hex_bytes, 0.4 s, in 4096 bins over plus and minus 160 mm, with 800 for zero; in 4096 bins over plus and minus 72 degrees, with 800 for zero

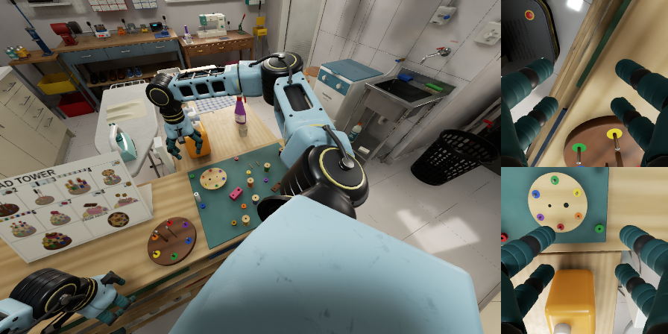R -227 433 435, 1 100 0, -92 1 -40, 50, tips 19 -31 131, 19 36 131, -19 36 131, -19 -36 131. L -373 607 16, 0 100 0, -78 1 62, 48, tips 19 32 131, 19 -32 131, -19 -32 131, -19 32 131. Base. Head -60 50. Camera 683, 0 77 63, 100 0 0

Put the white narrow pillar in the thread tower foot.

8BE83AA507F67FE92DCB98008857E780074F7DC80074F7DC8008B17DC800800800800800800922800800800800800800800800800800800800800800800800800
